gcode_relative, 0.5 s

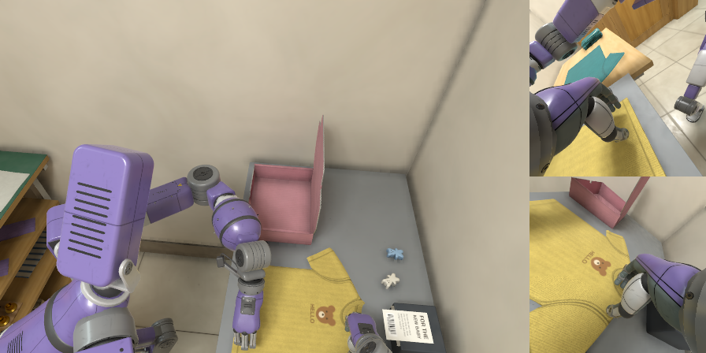R 633 -248 40, 0 0 -100, 47 89 1, 45, tips 15 17 124, 21 76 126, 4 77 125, -12 77 122. L 388 -121 41, 0 0 -100, 46 89 0, 45, tips 14 -17 124, 21 -77 125, 4 -77 125, -12 -78 122. Base. Camera 307 -447 1002, 26 62 -74, 93 -37 1

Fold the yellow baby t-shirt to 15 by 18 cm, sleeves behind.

T1 G91 G1 X-0.1 Y0.1 Z-19.8 A0.0 B0.0 C0.0 S44.3
T2 G91 G1 X-1.3 Y0.3 Z-20.1 A0.0 B0.0 C0.0 S44.1
